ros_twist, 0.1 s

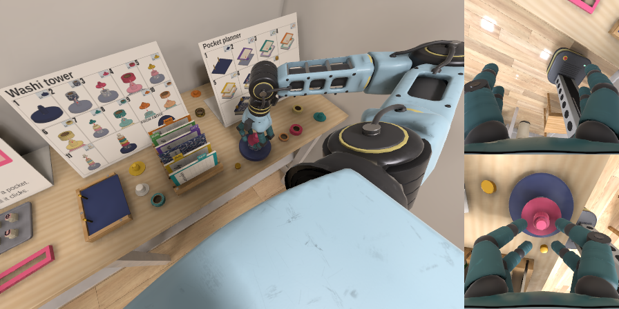R 328 -327 77, 0 0 -100, -99 -14 0, 36, tips 18 -27 131, 19 26 131, -19 22 130, -19 -22 130. L 267 432 249, -1 0 -100, 34 -94 -1, 112, tips 19 66 131, 19 -66 131, -19 -66 131, -19 66 131. Base. Head -40 59. Camera 104 -44 557, 40 -33 -85, -64 -77 0

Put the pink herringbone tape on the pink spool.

right_twist: {linear: {x: -0.029, y: -0.133, z: 0.089}, angular: {x: -0.03, y: 0.02, z: -0.10}}
right_gripper: {position: 0.048}
right_thumb: {thumb_x: 0.000, thumb_y: 0.000, thumb_z: 0.000}
right_index: {index_x: 0.000, index_y: 0.000, index_z: 0.000}
right_middle: {middle_x: 0.000, middle_y: 0.000, middle_z: 0.000}
right_ring: {ring_x: 0.000, ring_y: 0.000, ring_z: 0.000}
left_twist: {linear: {x: 0.000, y: 0.000, z: 0.000}, angular: {x: 0.00, y: 0.00, z: 0.00}}
left_gripper: {position: 0.112}
left_thumb: {thumb_x: 0.000, thumb_y: 0.000, thumb_z: 0.000}
left_index: {index_x: 0.000, index_y: 0.000, index_z: 0.000}
left_middle: {middle_x: 0.000, middle_y: 0.000, middle_z: 0.000}
left_ring: {ring_x: 0.000, ring_y: 0.000, ring_z: 0.000}
cmd_vel: {linear: {x: 0.000, y: 0.000}, angular: {z: 0.00}}
head: {pan: 0.00, tilt: 0.00}
